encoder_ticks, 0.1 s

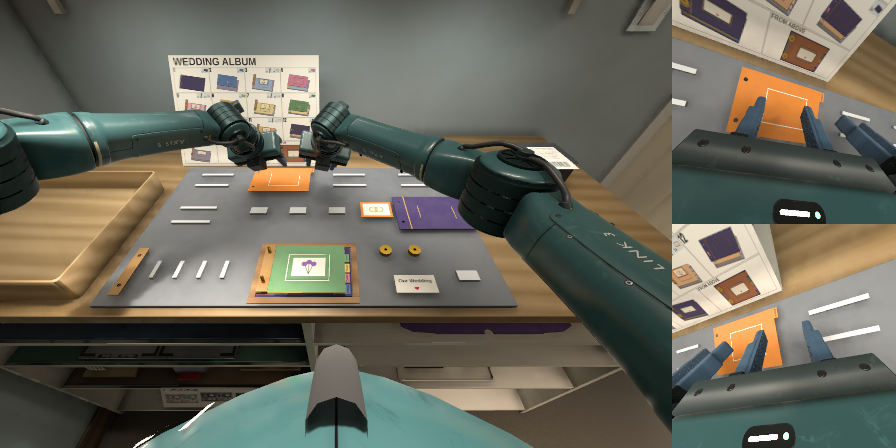R joints 84 -2 -87 44 -122 55 60, 710 41 76, 64 16 -75, -1 -98 -21, 50. L joints 96 28 -110 68 -103 41 56, 709 166 77, 64 -15 -75, 0 -98 19, 50. Torso joints 342. Base. Head 0 44. Camera 112 1 434, 72 0 -69, 0 -100 0
3006,2023,1053,2554,661,2668,2735,50,3142,2369,799,2823,871,2512,2680,50,342,0,0,2048,2049,2548

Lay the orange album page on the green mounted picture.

3006,2024,1053,2555,661,2668,2735,50,3142,2368,798,2822,871,2513,2680,50,342,0,25,2047,2047,2548
